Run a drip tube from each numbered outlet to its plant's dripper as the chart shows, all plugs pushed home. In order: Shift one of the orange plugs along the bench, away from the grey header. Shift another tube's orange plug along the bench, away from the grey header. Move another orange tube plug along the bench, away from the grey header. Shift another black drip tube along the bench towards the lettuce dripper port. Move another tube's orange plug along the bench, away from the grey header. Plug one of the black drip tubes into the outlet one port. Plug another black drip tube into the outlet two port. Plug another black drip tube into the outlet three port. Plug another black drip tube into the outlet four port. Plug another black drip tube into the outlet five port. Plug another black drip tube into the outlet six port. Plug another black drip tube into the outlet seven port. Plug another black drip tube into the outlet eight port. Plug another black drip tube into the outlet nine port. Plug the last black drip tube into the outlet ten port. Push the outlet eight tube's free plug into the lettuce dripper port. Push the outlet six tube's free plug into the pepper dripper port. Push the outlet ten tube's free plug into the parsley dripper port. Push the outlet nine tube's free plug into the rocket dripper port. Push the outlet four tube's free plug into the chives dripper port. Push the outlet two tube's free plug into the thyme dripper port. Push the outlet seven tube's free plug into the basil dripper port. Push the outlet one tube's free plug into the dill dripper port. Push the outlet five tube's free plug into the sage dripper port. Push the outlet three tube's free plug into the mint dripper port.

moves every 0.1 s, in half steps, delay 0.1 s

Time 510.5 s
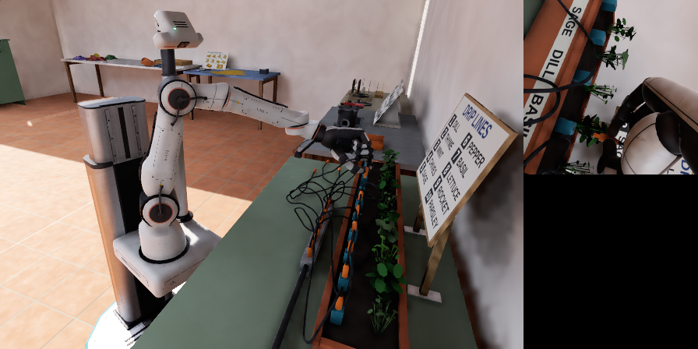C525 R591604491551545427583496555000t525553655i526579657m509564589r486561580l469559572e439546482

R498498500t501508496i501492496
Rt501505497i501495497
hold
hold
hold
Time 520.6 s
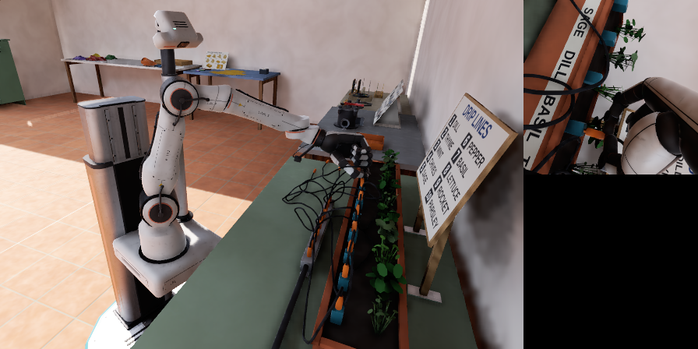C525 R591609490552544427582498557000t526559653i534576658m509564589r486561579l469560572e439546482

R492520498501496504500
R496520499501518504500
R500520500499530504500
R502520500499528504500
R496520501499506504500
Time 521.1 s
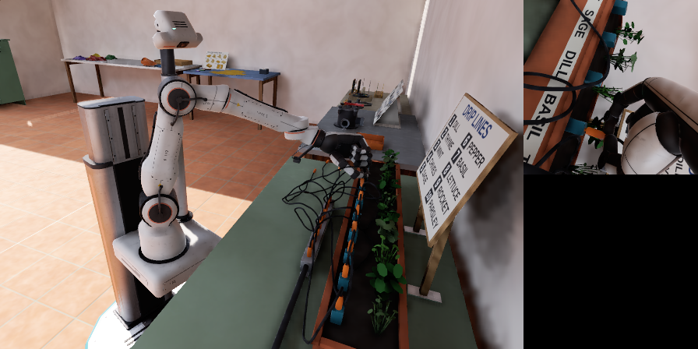C525 R591609490550545426583498555000t526558653i534575658m509564589r486561579l469560572e440546483

R492520500498486502500
R490516498
R492512500499500504500
R494510501
hold
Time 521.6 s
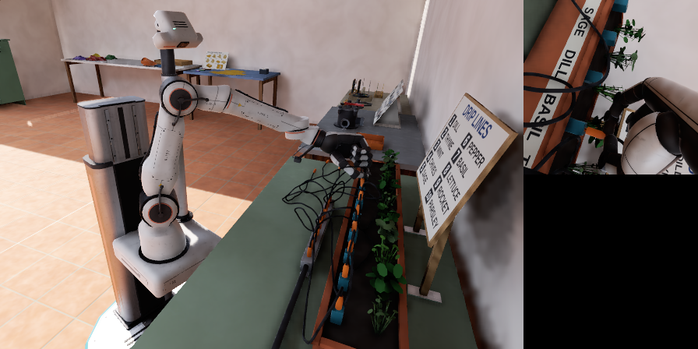C525 R591609490550544426583499555000t526559653i534575658m509564589r486561579l469560572e440546483

hold
R494514501500508502500
R494516501500512502500
R492516500500496502500
R490518498500478502500
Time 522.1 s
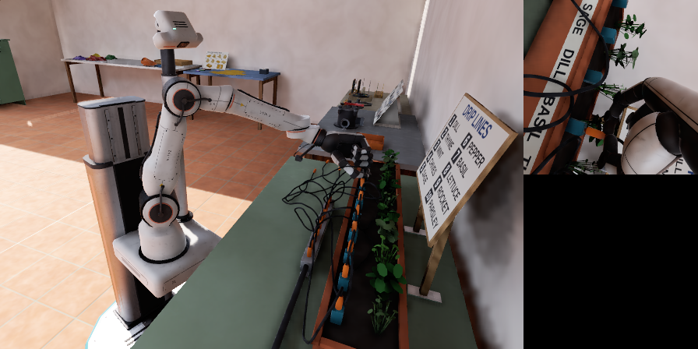C525 R591609490546545423586499551000t526559653i534576658m509564589r486561579l469560572e442547484

R488520498501472504500
R488520500501476504500
R490520498499496504500
R496522499499518504500
R500522500501530504500
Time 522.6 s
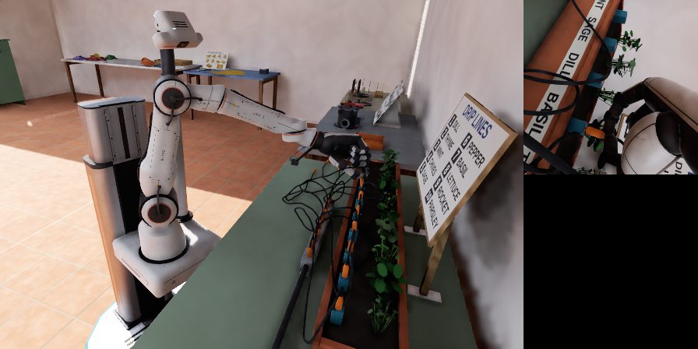C525 R591609490558544431577498564000t526559653i534575658m509564589r486561579l469560572e436545480

R502522500499528504500
R498522502499506504500
R492520500499484504500
R488516498500488502500
R490512500500500502500
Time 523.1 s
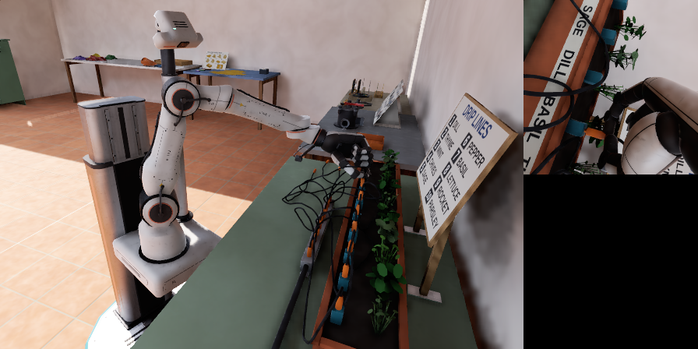C525 R591609490551545426583499556000t526559653i534576658m509564589r486561579l469560572e440546482

hold
hold
hold
R494514501499508504500
R495516503499512504500
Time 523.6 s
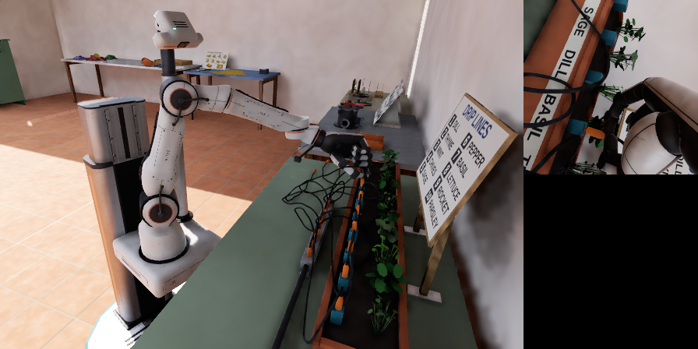C525 R591609490550545426583499555000t526559653i534576658m509564589r486561579l469560572e440546483

R493518503500498502500
R490520498500480502500
R488520498499470504500
R486522499501474504500
R490522498501496504500
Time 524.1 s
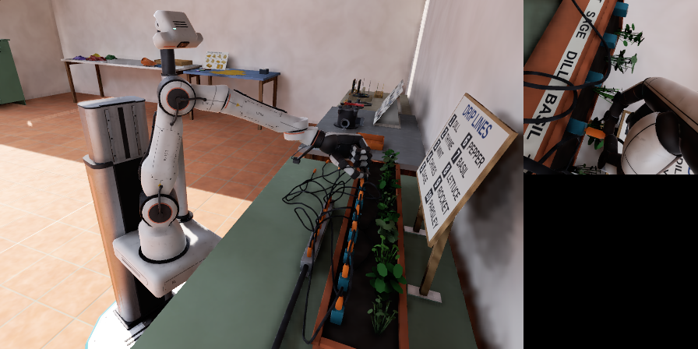C525 R591609490556544430579499562000t526559653i534576658m509564589r486561579l469560572e438545481

R496522497501518504500
R500522500499530504500
R502522500499528504500
R498522502499506504500
R492522500497486504500
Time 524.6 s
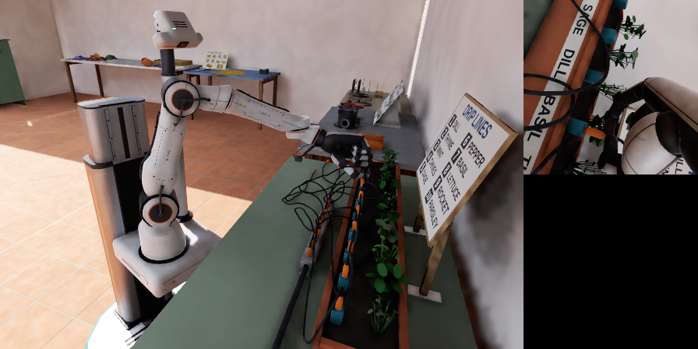C525 R591609490546545424586498551000t526559653i534575658m509564589r486561579l469560572e442547484

R490518498
R492514500500500502500
hold
R492514500
hold
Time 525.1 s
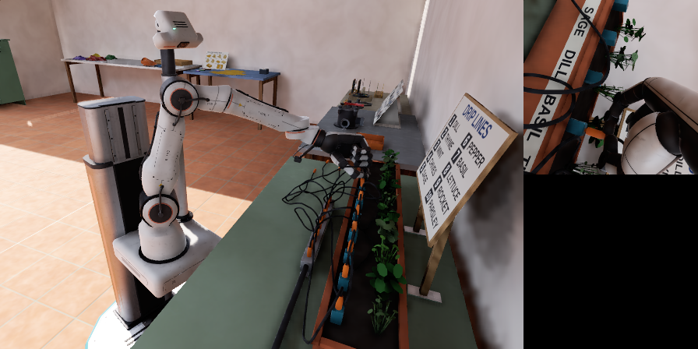C525 R591609490550544425583499555000t526559653i534576658m509564589r486561579l469560572e440546483

hold
R494516501501508504500
R496518501501512504500
R494520501500496502500
R490520498500478502500
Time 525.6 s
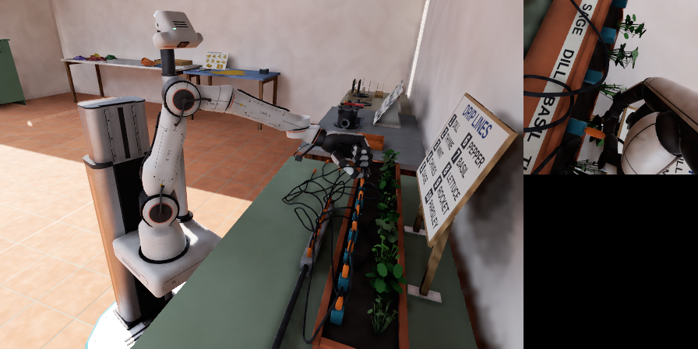C525 R591609490546545424586498551000t526559653i534575658m509564589r486561579l469560572e442547484

R486522497499472504500
R486522499499474504500
R490522498499496504500
R496524497501518504500
R502524500501530504500
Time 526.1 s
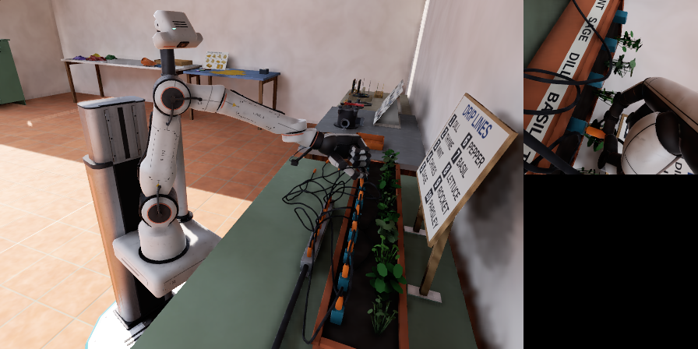C525 R591609490556544430578498562000t526559653i534575658m509564589r486561579l469560572e438546481

R504524501499528504500
R500524502499506504500
R492522500497484504500
R488518498500488502500
R490514500500500502500
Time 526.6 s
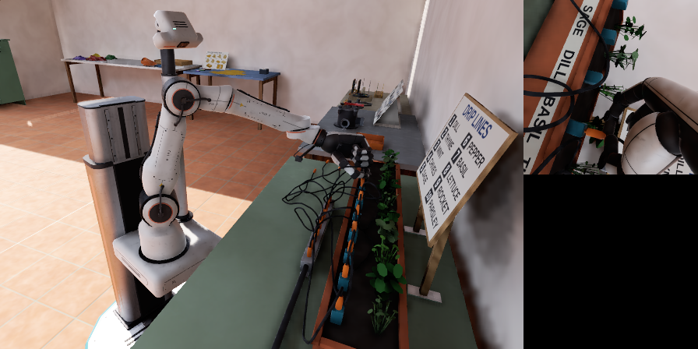C525 R592609490550545426583499555000t526559652i534575658m509564589r486561579l469560572e441546483

R492514500499504504500
hold
R492514500
hold
hold
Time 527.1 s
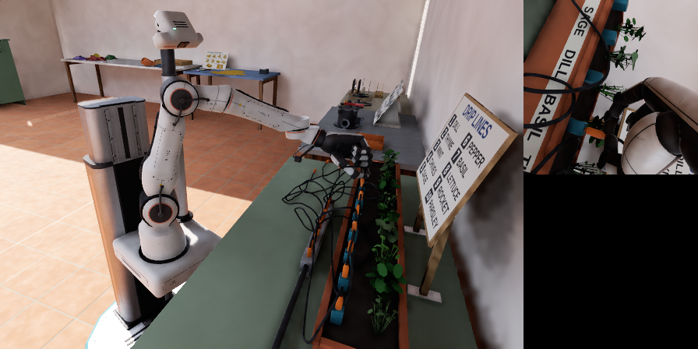C525 R591609490550545426584499555000t526559653i534576658m509564589r486561579l469560572e440546483

R493516503500506502500
R491520504500512502500
R491522502499498504500
R490522500499480504500
R489524496499474504500
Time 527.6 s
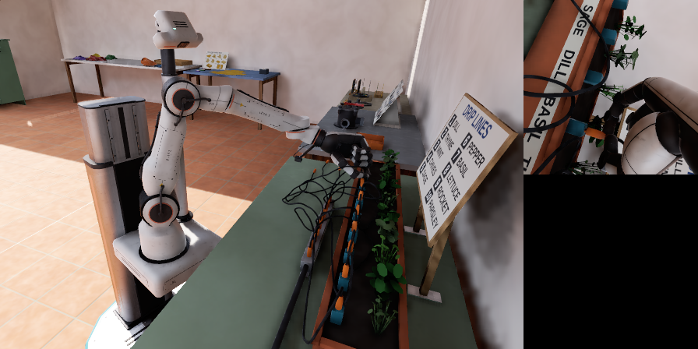C525 R591609490552544427582498557000t526559653i534576658m509564589r486561579l469560572e440546482

R490524498501480504500
R492520500501502504500
R493516503499520504500
R495516503499516504500
R493516503499506504500
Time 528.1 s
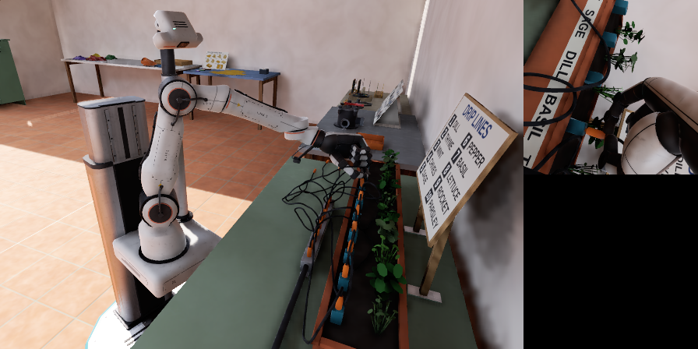C525 R591609490551544426583498556000t526559653i534576658m509564589r486561579l469560572e439546482

R492516500
hold
hold
R496514499
R499512496
R503510495
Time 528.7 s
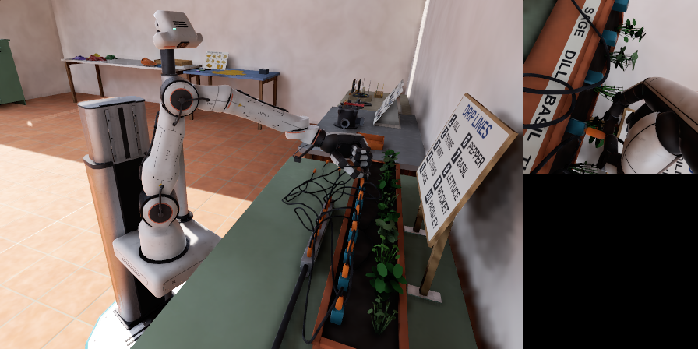C525 R591609490550544426583499555000t526559653i534576658m509564589r486561579l469560572e440546483

R503508495
hold
R498506498
hold
hold
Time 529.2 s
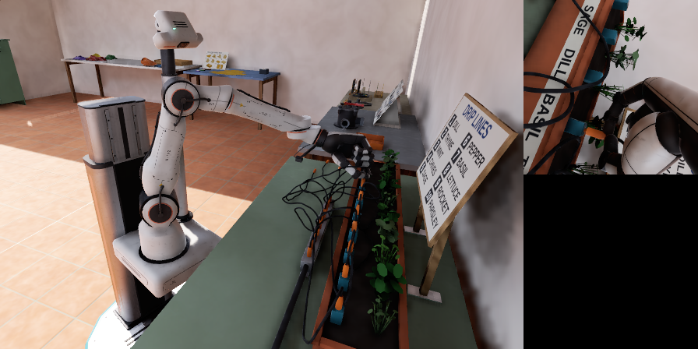C525 R592609489549545426583499555000t526559653i534575658m509564589r486561579l469560572e441547483

R498508498500508500500
R499510496500512500500
R499512496500496502500
R495514495500478502500
R495516493500472502500
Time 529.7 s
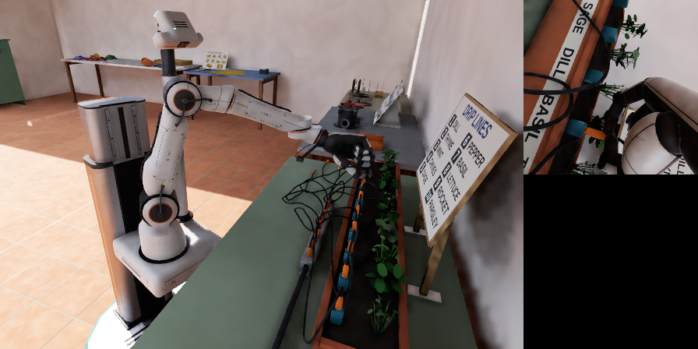C525 R593609489550545426583499555000t525559653i534575658m509564589r486561579l469560572e442547483

R497518495500476502500
R496518497500496502500
R496516497500518502500
R498510500500530502500
R498510500500528502500
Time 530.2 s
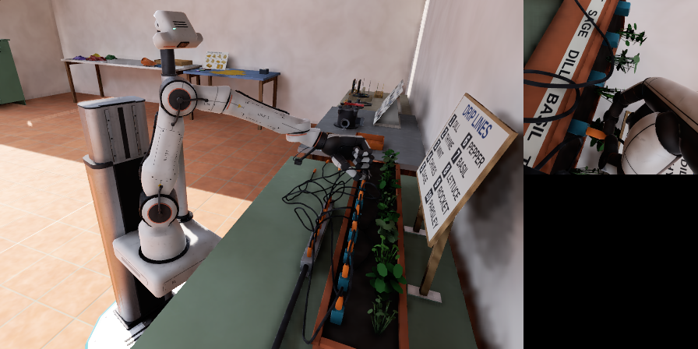C525 R593611489552545428581499558000t525559653i534575658m509564589r486561579l469560572e440546482

R496510499498506502500
R495510497498486502500
R495506495
R496502497500500500500
hold
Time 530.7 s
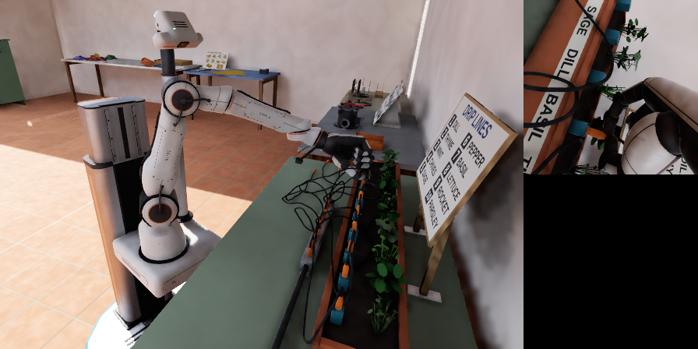C525 R593611489550545426583499556000t525559653i534575658m509564589r486561579l469560572e441547483

R496502497
hold
hold
Rt501511495i495487491m500500501r500500501l501499501
Rt500502498i493497495m500498507r500498506l502497504
Rt500492501i494506498m499501510r500496512l501498507
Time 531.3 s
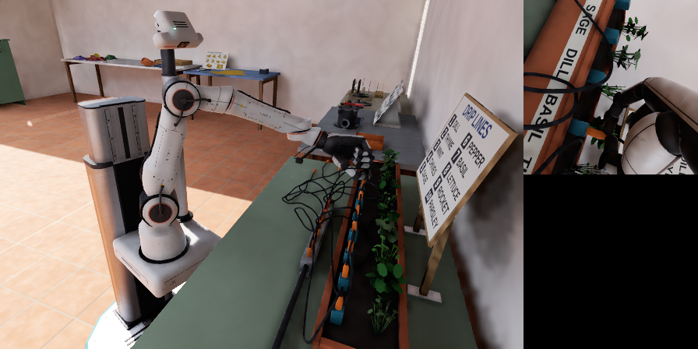C525 R592611489550545426583499555000t525559653i532576658m509564589r486561579l469560572e441547483

Rt502489502i498510500m499499513r500499508l501498507
Rt501489503i498510501r500499504
Rt500493502i499505501r500500503l500499502
Rt500498501m500500502r500499504l500500502
Rt500501500i500499500m500499502l500500502
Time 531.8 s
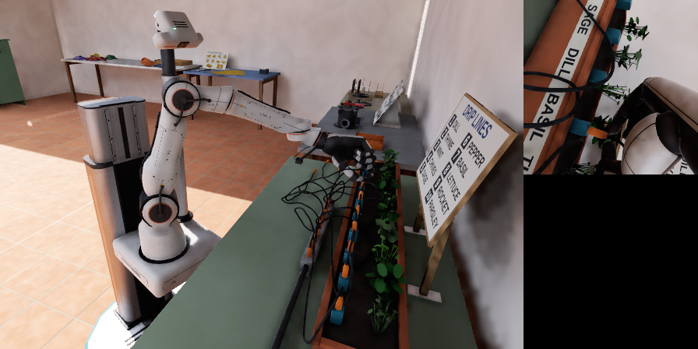C525 R592611489549545426583499555006t524547655i525586657m509562604r486558590l470556580e441547483

R492496509l500500502
R483490523m500500501l500500502
R477476532
R477462532l501499502
R479444530502502502500
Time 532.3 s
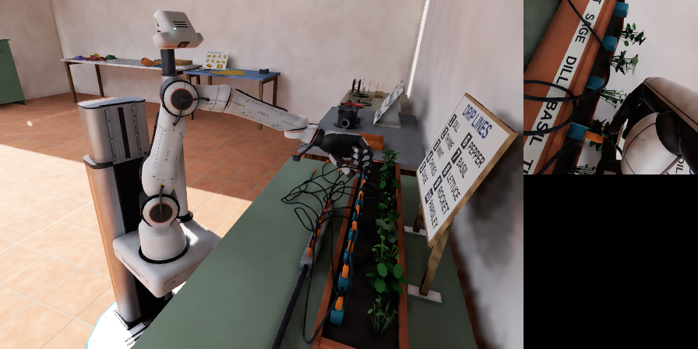C525 R590609493550545426583499555004t525548655i525586657m509562605r486557593l469556583e440546483

R485424532504504503500
R490430547513510507500
R496464569524518513500
R501496586529522518500
R502514588533524517500
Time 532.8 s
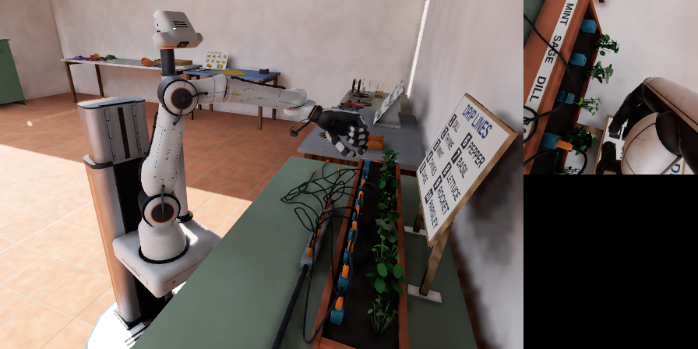C525 R586594506542555427587499549004t524548655i525586657m509562605r486557593l470555585e440547486

R502516588536524516500
R503516586534524513500
R503518584534524511500
R503520586535524509500
R501522584535524507500
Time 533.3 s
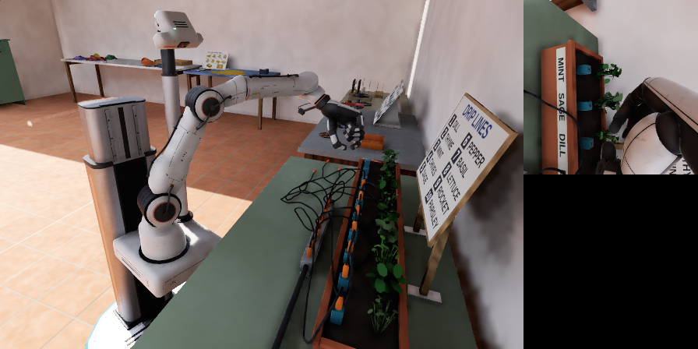C525 R585601531516581443596500528004t524548655i525586657m509562605r486557593l470555585e457556499

R501526586538524506500
R501530582538522504500
R501534584536522501500
R501538584537524499500
R499540582537524499500
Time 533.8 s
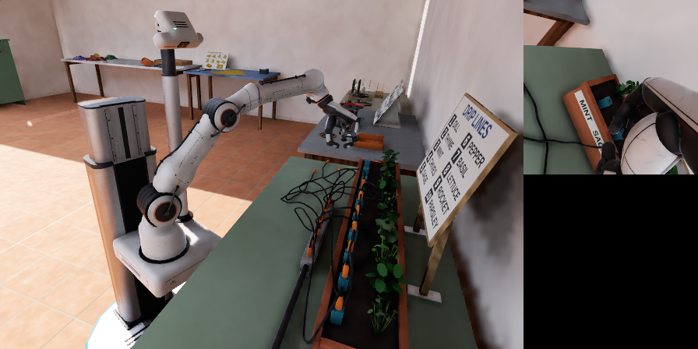C525 R585609557501596472600500506004t524548655i525586657m509562605r486557593l470555585e468566509

R500542580537522498500
R499544582538522496500
R499548582536522493500
R500550580537522491500
R498554579535522491500
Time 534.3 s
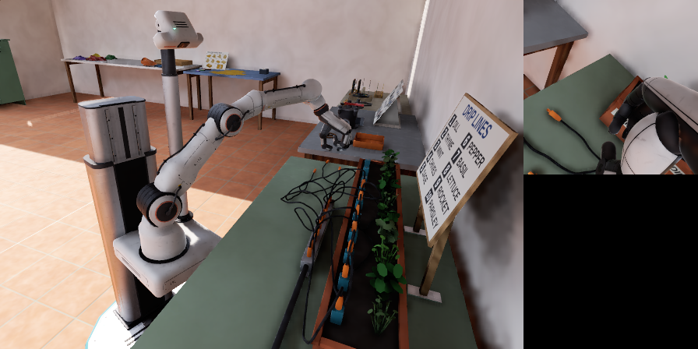C525 R585622581501600505599500484004t524548655i525586657m509562605r486557593l470555585e470571515

R498552577533522488500
R498554577533520488500
R498554579535520487500
R499554575531520486500
R498554567528518485500
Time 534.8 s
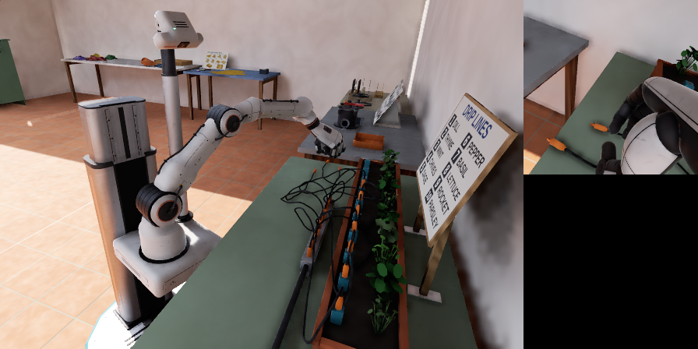C525 R586636605513593535593501464004t524548655i525586657m509562605r486557593l470555585e468574520

R498550551520514490500
R501546527509506494500
R502532509
R500514498
hold
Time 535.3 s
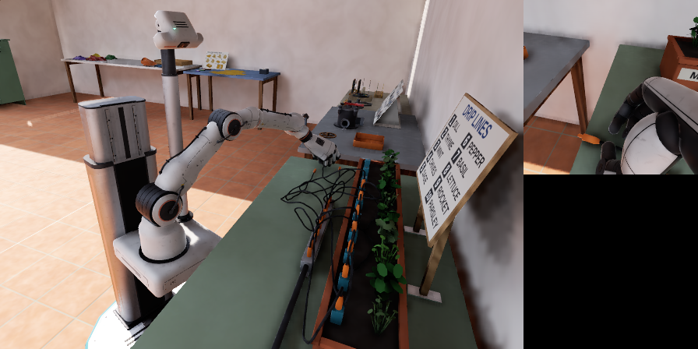C525 R586650618523586546589500455004t524548655i525586657m509562605r486557593l470555585e469579526

hold
R500498498
R505500507
R510504519
R515508528500502500500
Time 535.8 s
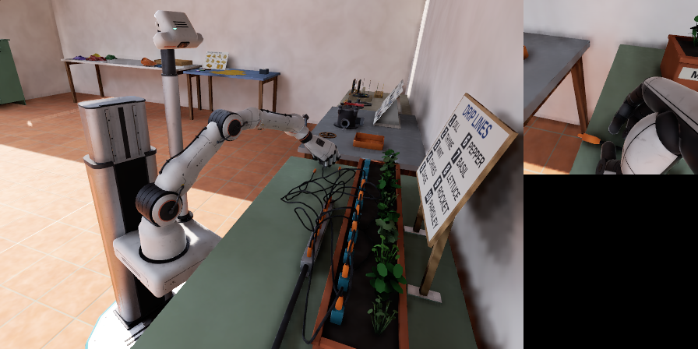C525 R587649618523586546589500455004t524548655i525586657m509562605r486557593l470555585e469580526

R519508528
R516508524
R507512514
R503514507
R500512500
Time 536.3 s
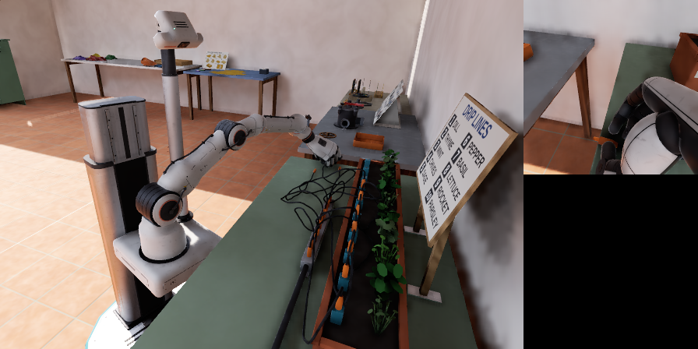C525 R591653625523586545589500454004t524548655i525586657m509562605r486557593l470555585e473591532

R498508498
R498504498
hold
hold
Rt500505500i501495500
hold
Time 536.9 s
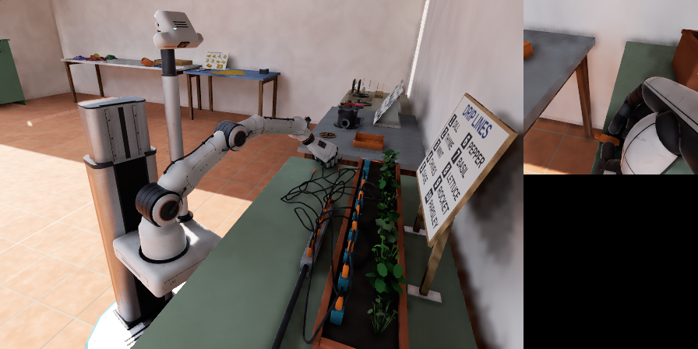C525 R591654625524586546589500454004t525548655i525586657m509562605r486557593l470555585e473591532

Ri500495500
Rt499503500i500495500
Rt499500499i500497499
Rt500504497i501494497m500500496r500500497l500501497
Rt501508495i502491494r500500496l501500496
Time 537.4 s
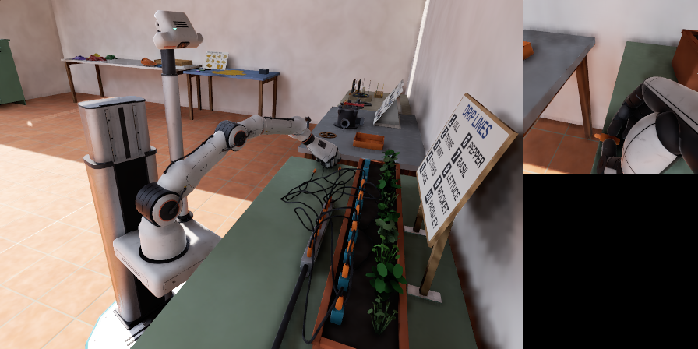C525 R591654625524586546589500454000t525552655i526580657m509562605r486557593l470555585e473591532

Rt501510495i502491494m500500495r500500496l501501496
R498496498t501510496i502490495m500500495r500500496l501501496
R500488498i501491496r500500496l501501496
R500478498t500509497i501492497m500500496r499500496
R498468498t500505498i500496498m500500496r499501496l500501497
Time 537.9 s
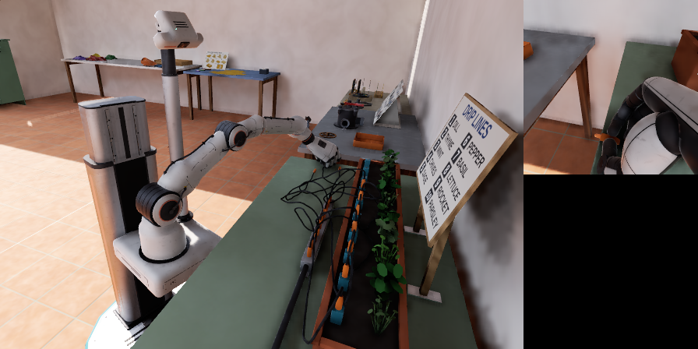C525 R591653625524586546589500454000t525553654i526579656m509562598r486557587l471557578e473591532

R498464498t500504498m500500496r500501496l500500497
R498462498i501497498m500500496r500501496l500501497
R498468498m500500496r500501497l500501497
R498474498m500501497r499502498
R500484500
